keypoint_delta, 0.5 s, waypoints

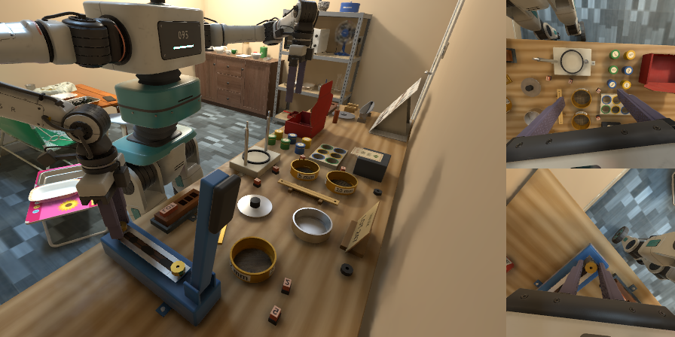R -294 443 433, 0 100 0, -13 0 99, 37. L 165 237 931, 0 100 0, 38 0 93, 128. Base. Camera 524, 3 52 85, 100 -5 0

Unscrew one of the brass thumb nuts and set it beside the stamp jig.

R500500500445499526555500477 L499500500 B500500500
